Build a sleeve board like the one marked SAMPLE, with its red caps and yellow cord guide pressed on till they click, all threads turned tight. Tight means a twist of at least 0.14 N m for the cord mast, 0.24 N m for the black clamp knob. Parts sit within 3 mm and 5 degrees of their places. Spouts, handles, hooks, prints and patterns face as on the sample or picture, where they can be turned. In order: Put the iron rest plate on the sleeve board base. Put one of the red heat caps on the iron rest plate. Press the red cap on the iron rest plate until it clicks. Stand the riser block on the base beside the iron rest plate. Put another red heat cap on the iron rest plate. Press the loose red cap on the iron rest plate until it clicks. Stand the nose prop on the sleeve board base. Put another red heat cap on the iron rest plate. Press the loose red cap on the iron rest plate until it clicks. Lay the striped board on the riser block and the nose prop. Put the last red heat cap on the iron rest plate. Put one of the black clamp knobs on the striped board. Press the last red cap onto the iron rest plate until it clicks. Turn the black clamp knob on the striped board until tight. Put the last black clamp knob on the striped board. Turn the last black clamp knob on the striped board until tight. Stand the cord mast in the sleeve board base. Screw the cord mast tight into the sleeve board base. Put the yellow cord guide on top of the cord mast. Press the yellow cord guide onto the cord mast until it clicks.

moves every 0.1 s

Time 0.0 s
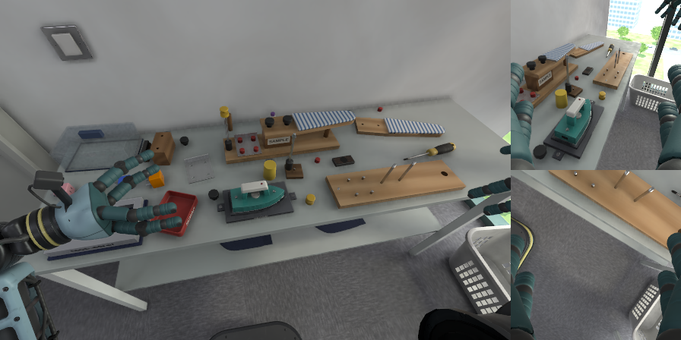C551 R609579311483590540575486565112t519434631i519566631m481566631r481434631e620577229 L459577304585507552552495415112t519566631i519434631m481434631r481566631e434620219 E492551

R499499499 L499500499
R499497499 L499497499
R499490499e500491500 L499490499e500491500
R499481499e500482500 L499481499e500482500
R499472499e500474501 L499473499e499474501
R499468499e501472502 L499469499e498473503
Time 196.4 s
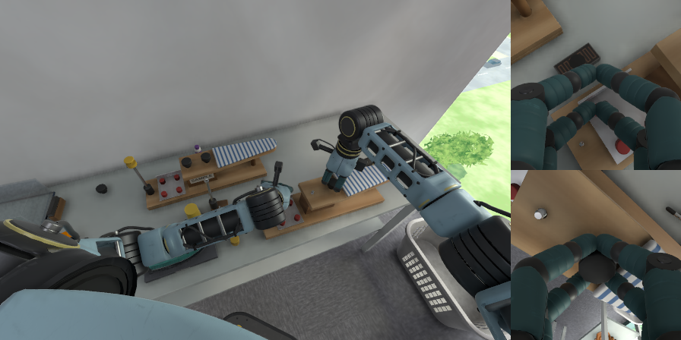C552 R556634345500600499562501579000t519494630i519507631m481515631r481487630e580577272 L515639340518574565596500473000t519507630i519493630m481493630r481506630e433614283 E523552

R503500497500570499500 Li500503499
R502500497500570499500
R502500497500570499500
R501500496500569499500
R501500496500569499500e496505499
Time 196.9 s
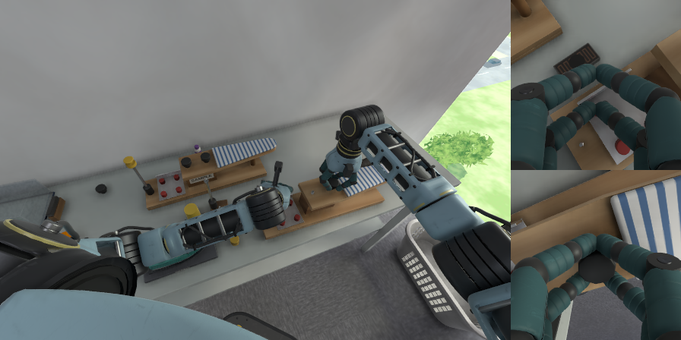C552 R556634345500600500599500485000t519494630i519507630m481514631r481487631e578579271 L515639340518574565596500473000t519507630i519493630m481493630r481506630e433614283 E523552

R501501496500568499500e497504499
R500501496500564499500
R500501496499556499500
R500500496499537500500
hold
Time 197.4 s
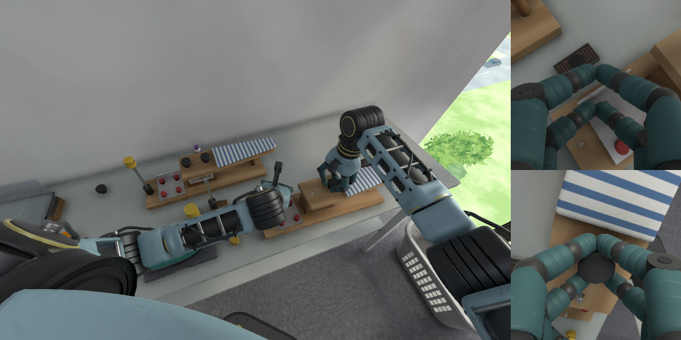C552 R556634345500600500559500420000t519494630i519507630m481514631r481487631e577581271 L515639340518574565596500473000t519507630i519493630m481493630r481506630e433614283 E523552

R499500497500505500500
hold
hold
R498498496
R497497495500496500500t499503498i500494497m500493497r500507497 Li500504498
R497496495500481500500t499494500i500505499m500500499r500500499
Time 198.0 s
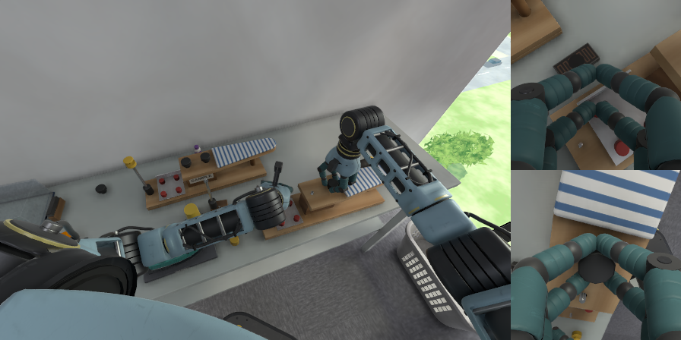C552 R556634345500600500555500417000t519494630i519507630m481514631r481487631e577582270 L515639340518574565596500473000t519507630i519493630m481493630r481506630e433614283 E523552

R497497496500463500500t500487500i500512500m500505500r500494500
R498497497500446500500t500487501i500513501m500506501 Li500504499
R499497497500435501500t500488501i500513501m500506501r500495501
R500498498500430501500t500496501i500509501m500503501r500497501e505490503
R500500499500429501500t500499500i500503500m500501500r500499500
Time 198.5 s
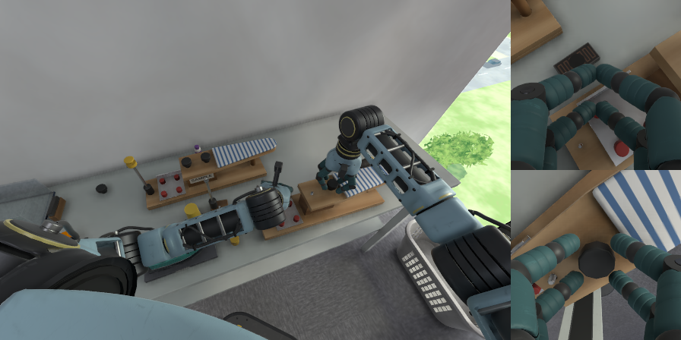C552 R556633344500600500595500468024t519480631i519520631m481520631r481481631e579580271 L515639340518573565596500473000t519507630i519494630m481493630r481506630e433614283 E523552

R501499500500429501500t500501500i500499500
R500500499500429501500
R500499499500429501500
R500499498500429501500e503492503
R500499498500429501500
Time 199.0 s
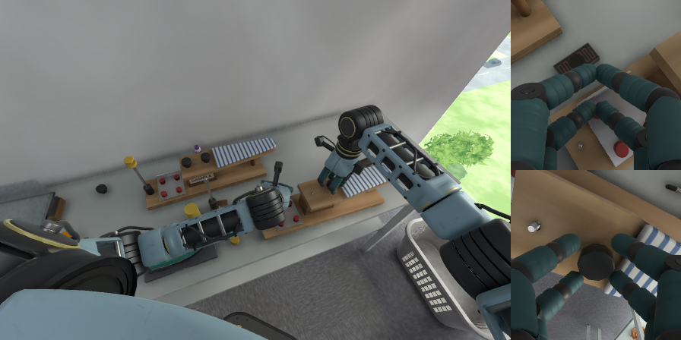C552 R556634344500600500565500576024t519480631i519520631m481520631r481481631e580577272 L515639340518574565596500473000t519507630i519494630m481493630r481506630e433614283 E523552

R500499499500429501500
R500499499500429501500
R500499499500428500500
R500499499500428501500
R500499499500429501500e501492503
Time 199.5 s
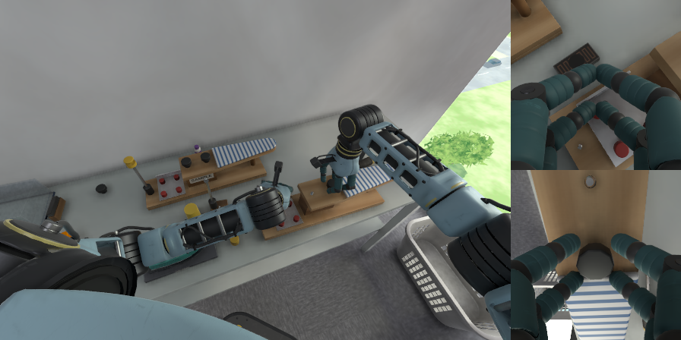C552 R556633344501600500464500593024t519480631i519520631m481520631r481481631e582575272 L515639340518574565596500473000t519507630i519494630m481493630r481506630e433614283 E523552

R500499499500429501500
R500499498500429500500
R500499498500429500500
R500499499500429500500
R500499499500429501500e500493503
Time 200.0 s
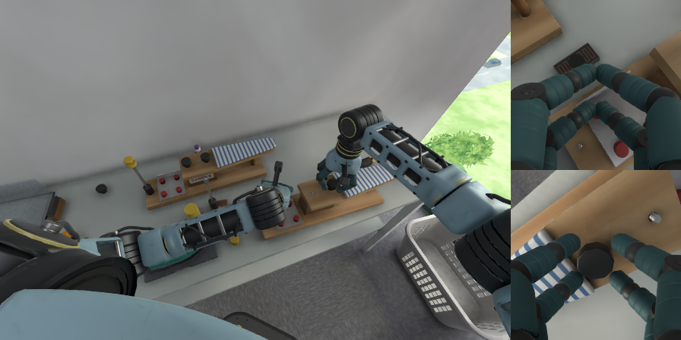C552 R556633344501600500401501513024t519480631i519520631m481520631r481481631e583572273 L515639340518574565596500473000t519507630i519494630m481493630r481506630e433614283 E523552

R500499499500429501500
R501499499500429501500 Li500503498
R500500498500430500500
R500499498500434500500
R500499498500443500500t500505500i500495500m500495500r500504500
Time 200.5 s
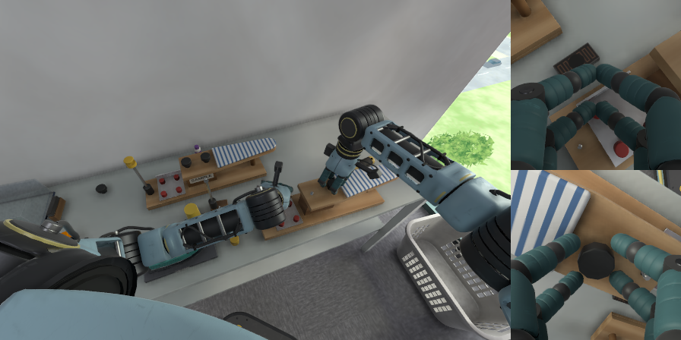C552 R556633344501600500440500420024t519480631i519520631m481520631r481481631e583570273 L515639340518574565596500473000t519507630i519493630m481493630r481506630e433614283 E523552

R500499499500462500500 Li500503499
R500500499500484500500t500505500i500495500m500495500r500504500
R500501499500513500500t500505500i500495500m500495500r500504500
R500500499500536500500t500505500i500495500m500495500r500504500e498499501
R500500499501554500500t500505500i500495500m500495500r500504500
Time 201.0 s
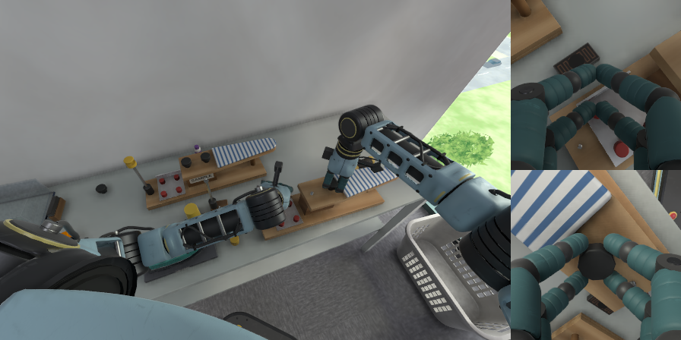C552 R556634344501600500453500412010t519487631i519513631m481514631r481486631e583570273 L515639340518574565596500473000t519507630i519493630m481493630r481506630e433614283 E523552

R499499499501564499500i500501500m500500499r500504500
R499500499500569499500t500500499m500500499r500504500
R499500499500571500500t500503499i500496499m500495499r500502500
R499500499500571500500t500506498i500490497m500489497r500506498
R499500499500571500500t500510496i500486495m500485495r500510495e498503499
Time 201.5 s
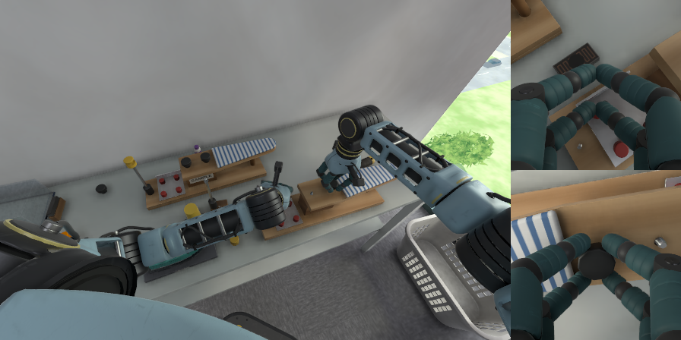C552 R556634344501600500400501493007t519489631i519512631m481512631r481488631e583572273 L515639340518574565596500473000t519507630i519493630m481493630r481506630e433614283 E523552

R500500499500571499500i500486494m500486494r500512494
R500500499500571499500t500510496m500488495
R500500499500571499500 Li500504498
R500500499500571500500m500488494
R500499499500571499500t499509496e496503500
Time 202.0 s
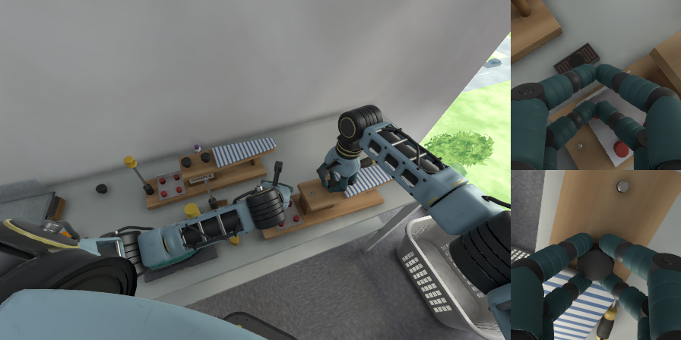C552 R556634344501600499446501584004t519490631i519510631m481510631r481489630e582574273 L515639340518574565596500473000t519507630i519493630m481493630r481506630e433614283 E523552

R500500499500571499500 Li500504499
R500500499500571499500
R500500498501571499500
R500499498501571499500
R500500498500571499500e497505499
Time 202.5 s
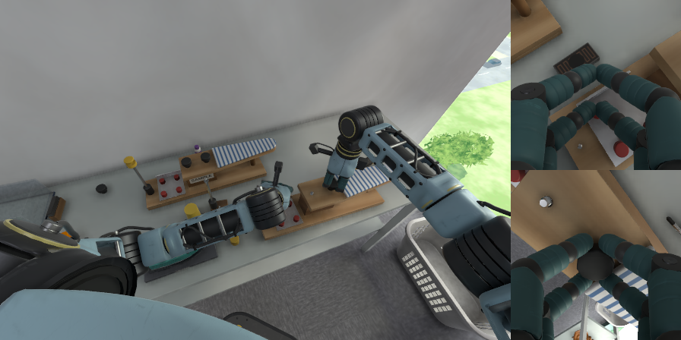C552 R556634344500600500548500588004t519490631i519510630m481510631r481489630e581577272 L515639340518574565596500473000t519507630i519494630m481493630r481506630e433614283 E523552

R500500499500571499500
R499500499500571499500
R499500499500571499500
R499500499500571499500
R499500499500571499500e496505498
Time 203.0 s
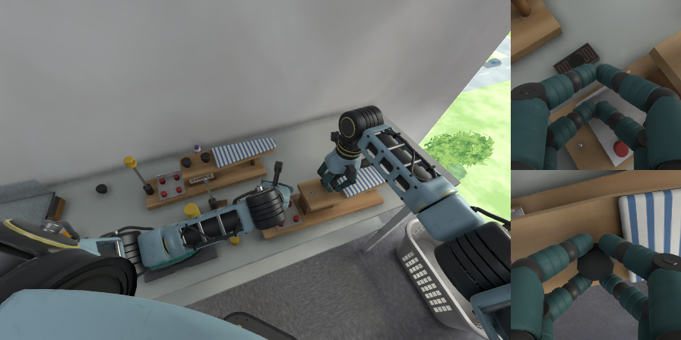C552 R556634344500600499600500500004t519490631i519510630m481511631r481489630e579580271 L515639340518574565596500473000t519507630i519494630m481493630r481506630e433614283 E523552

R499500498500570499500
R500500498500565499500
R500500499500557499500
R499500499500538499500
hold
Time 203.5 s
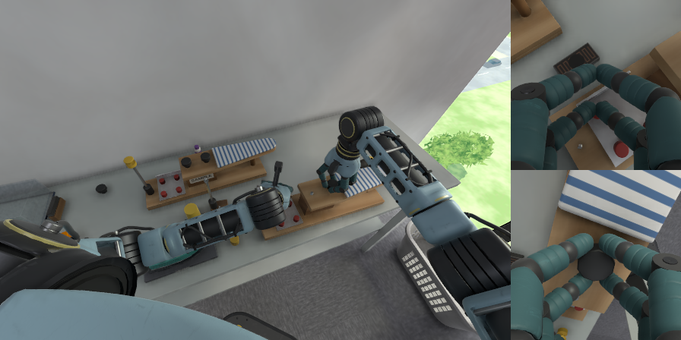C552 R556634344500600500561500421004t519491630i519510630m481511631r481489630e577582271 L515639340518574565596500473000t519507630i519494630m481493630r481506630e433614283 E523552

hold
hold
hold
R499499498t499507497i500490495m500489495r500509496 Li500503498
R499498498501497501500t499500499i500497498m500497498r500502498
R499498498501482501500t499493500i500506500m500506500r500494500
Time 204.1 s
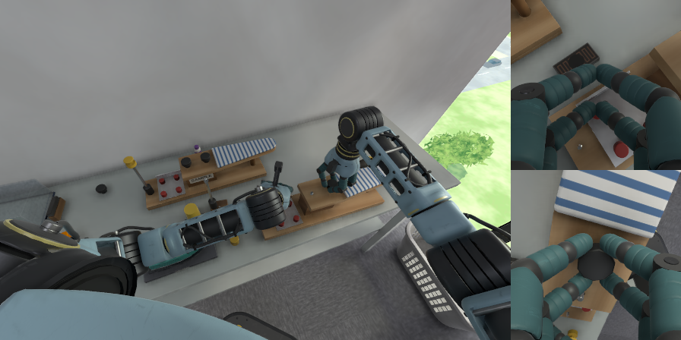C552 R556634344500600500559500419006t519489630i519511630m481511631r481489630e577582270 L515639340518574565596500473000t519507630i519493630m481493630r481506630e433614283 E523552

R499498498500464501500t500491501i500509501m500509501r500491501
R499498498500446501500t500490501i500509501m500509501r500491501e505491503 Li500503499
R499498498500436501500i500508501r500494501
R500499499500432501500t500498500i500504500m500503500r500498500
R501499499500430501500i500501500
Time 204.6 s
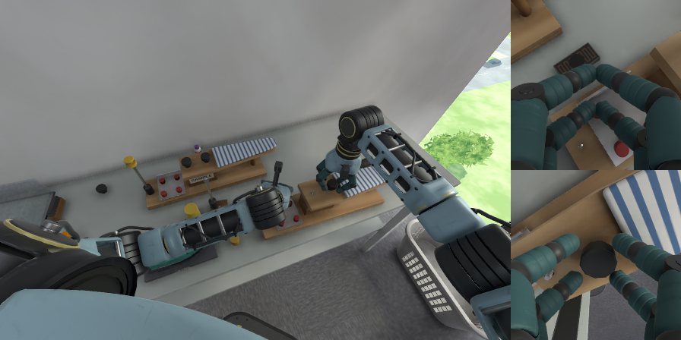C552 R555633344500600500598500480026t519479631i519521631m481520631r481480631e579580271 L515639340518574565596500473000t519507630i519493630m481493630r481506630e433614283 E523552

R501499499500429501500i500499500m500499500
R501499498500429501500m500499500e503491503
R500499499500429501500
R500499499500429501500i500499500
R500499499500429501500
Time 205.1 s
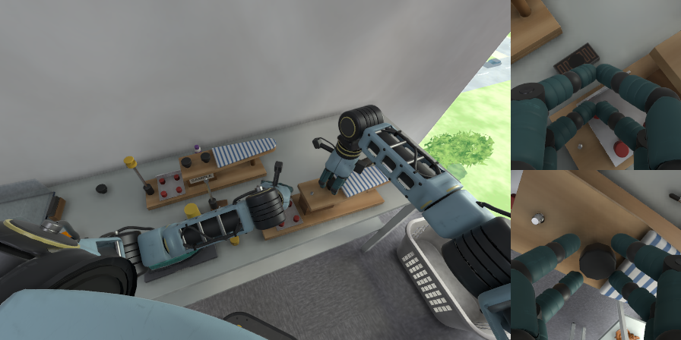C552 R555634344500600499556501583024t519480631i519520631m481519631r481480631e580577272 L515639340518574565596500473000t519507630i519493630m481493630r481506630e433614283 E523552

R500499499500429501500
R500499498500429501500e502492503
R500499498500429501500
R500499499500429501500 Li500504498
R500499499500429501500
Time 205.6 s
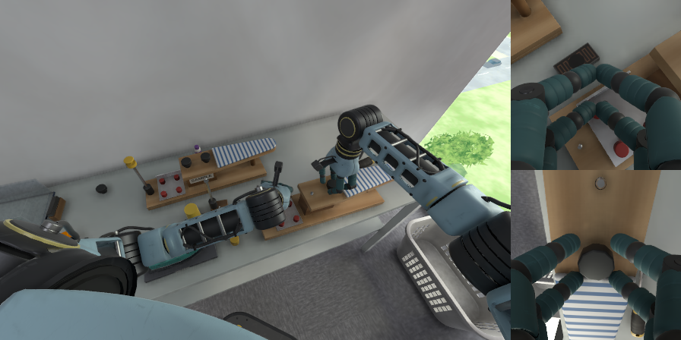C552 R555634344501600499454501589024t519480631i519520631m481519631r481480631e582574272 L515639340518574565596500473000t519507630i519493630m481493630r481506630e433614283 E523552

R500499499500429500500
R500499499500429500500 Li500504499
R500500498500429501500e502493502
R500500498500429501500
R500499498500429501500
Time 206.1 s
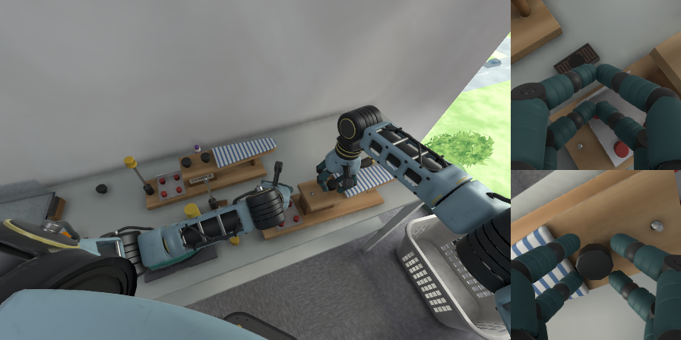C552 R555634344501600500400501502024t519480631i519520631m481519631r481480631e583572273 L515639340518574565596500473000t519507630i519494630m481493630r481506630e433614283 E523552

R500499499500429500500
R500499499500429501500
R500499499500430501500
R500499499500434501500
R500499499500443500500t500505500i500495500m500495500r500504500e500493502
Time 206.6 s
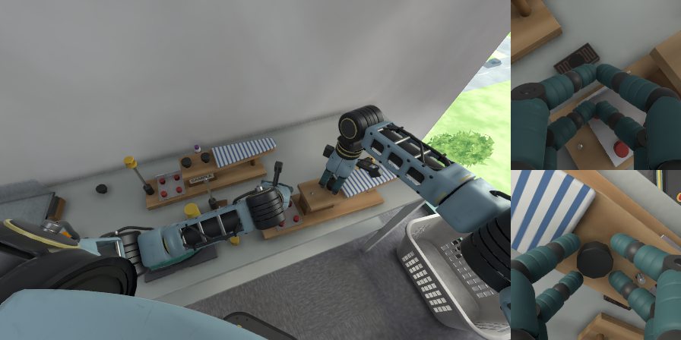C552 R555634344500600500440500420024t519480631i519520631m481519631r481480631e584571273 L515639340518574565596500473000t519507630i519494630m481493630r481506630e433614283 E523552

R500500499500462500500
R500500499501485500500t500505500i500495500m500495500
R500500498501513500500t500505500i500495500m500495500r500504500
R500500498500535500500t500505500i500495500m500495500r500504500
R500500498500554500500t500501500i500500499m500495500
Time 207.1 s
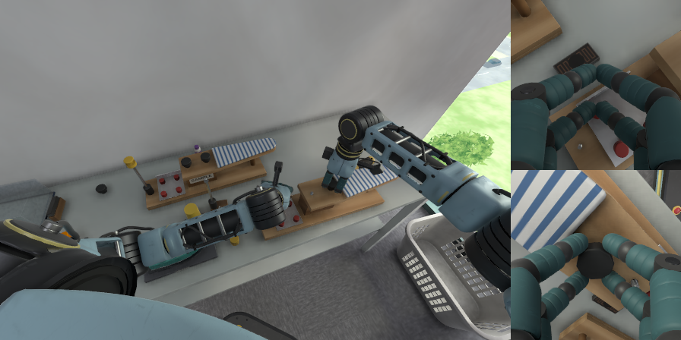C552 R555634344501600501447501415010t519487632i519513631m481513631r481486631e584570273 L515639340518574565596500473000t519507630i519494630m481493630r481506630e433614283 E523552

R499500499500564500500i500501500m500497500r500504501
R499500499500569499500t500504498i500496498m500496498r500503499
R500500499500570499500t500508497i500490497m500492496r500507497
R500500498500571499500t500511496i500485495m500487494r500511495e496503501 Li500503498
R500500498500571500500i500487495
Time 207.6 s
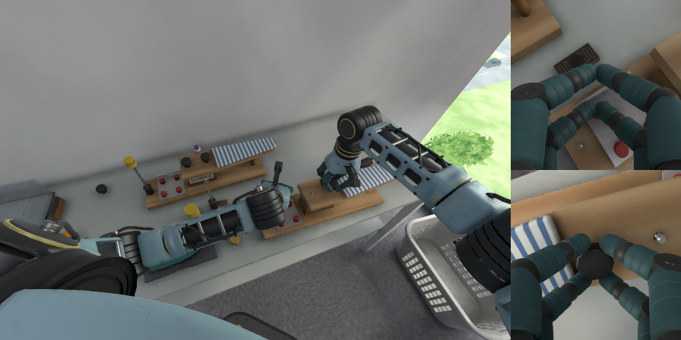C552 R555634344501600500400501503006t519488631i519510630m481510630r481489630e583572272 L515639340518574565596500473000t519507630i519494630m481493630r481506630e433614283 E523552

R500499498500571500500
R500499498500571500500
R499499498500571499500 Li500503499
R499500498500571499500e496503500
R499500497500571499500
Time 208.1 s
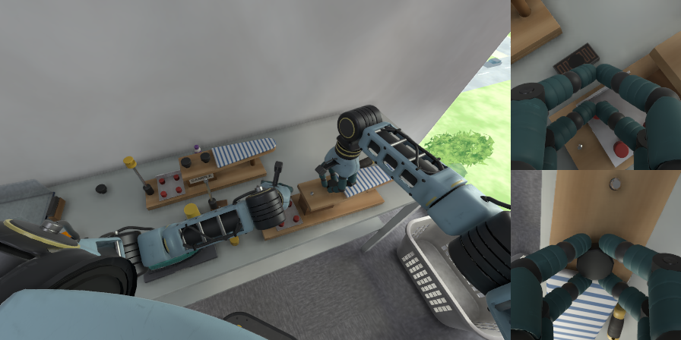C552 R555634344501600499454501589005t519489631i519510630m481510630r481489630e581574272 L515639340518574565596500473000t519507630i519493630m481493630r481506630e433614283 E523552

R499499497500571499500
R499499497500571500500
R499500498500571500500
R499500498500571499500
R498500498500571499500e497503499
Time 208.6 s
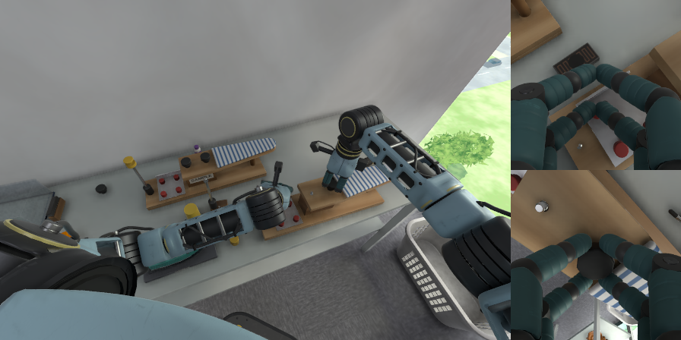C552 R556634344500600499547501588005t519489631i519511630m481510631r481489630e580577272 L515639340518574565596500473000t519507630i519493630m481493630r481506630e433614283 E523552

R498500498500571499500
R498500498500571499500
R498500498500571499500
R498500498500571499500
R498500498500571499500
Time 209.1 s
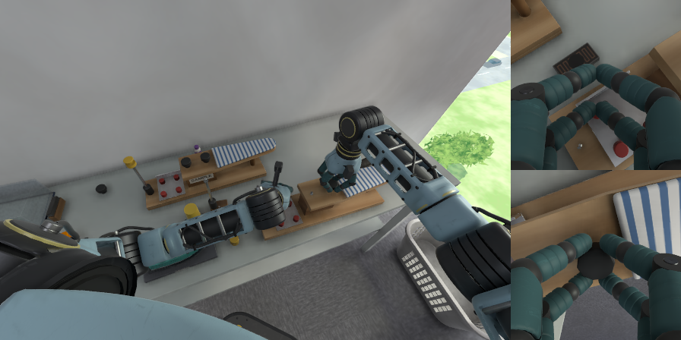C552 R555634344500600500599500490005t519489631i519511630m481510631r481489630e579579271 L515639340518574565596500473000t519507630i519493630m481493630r481506630e433614283 E523552

R499500498500570499500 Li500504498
R499500498500565499500e495506499
R499500498500557499500
R499500498500537500500 Li500504499
R499500498500519500500
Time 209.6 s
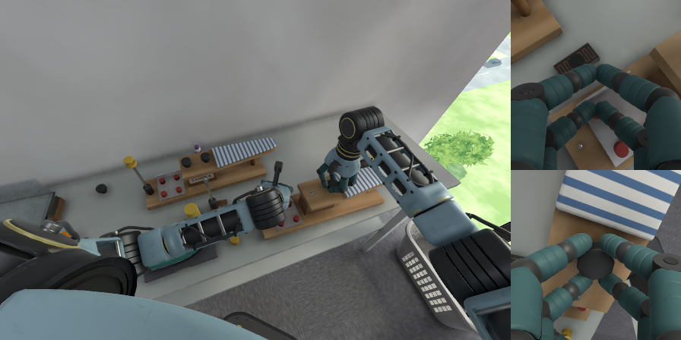C552 R556634344500600500560500420005t519489631i519511630m481510631r481489630e578582270 L515639340518574565596500473000t519507630i519494630m481493630r481506630e433614283 E523552

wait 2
Lr500496498
Rt499505498i500491496m500492497r500507497
R498499498t500502499i500497499m500497499r500502499
R498499498500496500500t500499500i500501500m500501500r500499500
R498499498500481500500t500497500i500503500m500503500r500497500
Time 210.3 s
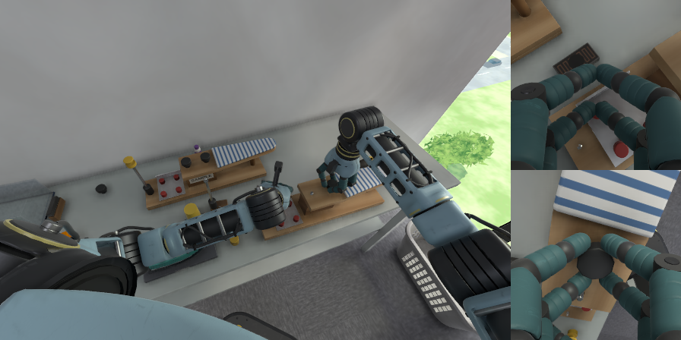C552 R555634344500600500559500419008t519488631i519512631m481511631r481488630e577582270 L515639340518574565596500473000t519507630i519494630m481493630r481506630e433614283 E523552

R498499498500463501500t500495500i500505500m500505500r500495500
R499499498500446501500t499492500i500507500m500509500r500492500
R499499498500435501500t499492500i500508500m500509500r500494500e505490503
R499499499500430501500i500507500m500505500
R500499499500429501500t500499500i500502500
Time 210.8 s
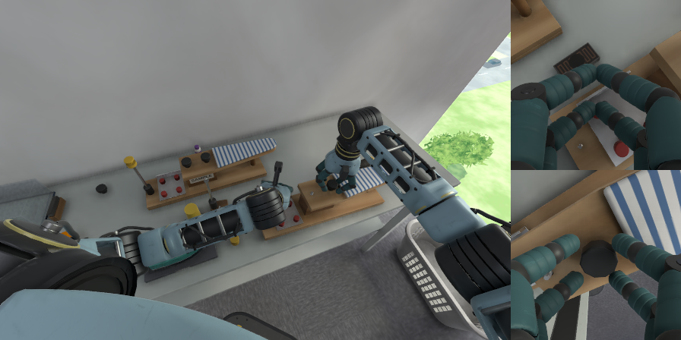C552 R555634344500600500600500492026t519479631i519521631m481520631r481481630e579580271 L515639340518574565596500473000t519507630i519494630m481493630r481506630e433614283 E523552

R501499499500429501500i500499500
R501499499500429501500
R501499499500428501500 Lr500497498
R500499499500429501500e503491503 Li500503498
R500499499500429501500
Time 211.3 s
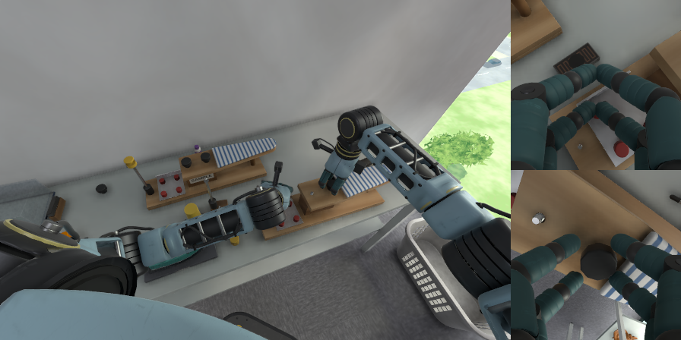C552 R555634344500600499563500578024t519480631i519520631m481520631r481480630e581577272 L515639340518574565596500473000t519507630i519494630m481493630r481506630e433614283 E523552

R500499499500429501500 Lr500497499
R500499499500428501500 Li500503499
R500499499500429501500
R500499499500429501500
R500499498500429500500e502492502
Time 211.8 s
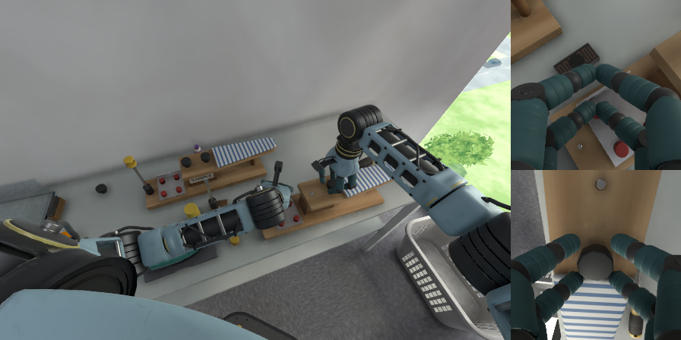C552 R555634344501600499452501588023t519480631i519520631m481520631r481480630e582574272 L515639340518574565596500473000t519507630i519493630m481494630r481507630e433614283 E523552

R500499498500428500500
R500499499500429500500
R500500499500429501500
R500500499500429501500
R500499498500429501500
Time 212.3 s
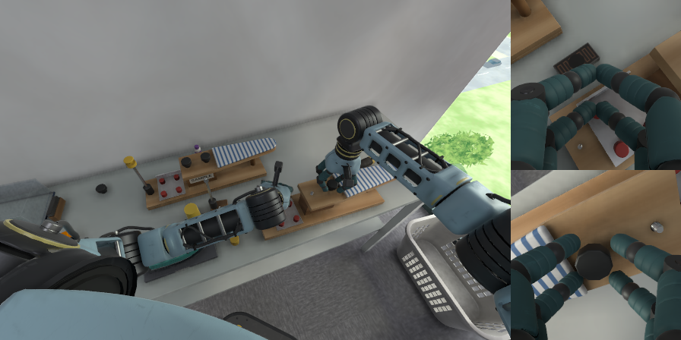C552 R555634344501600500400501500023t519480631i519520631m481520631r481480630e583572273 L515639340518574565596500473000t519507630i519493630m481494630r481507630e433614283 E523552

R500499498500429500500e501493502
R500499499500429500500
R500499499500429500500 Li500504499
R499499499500434501500
R500499499500443501500t500504500i500496500m500496500r500504500
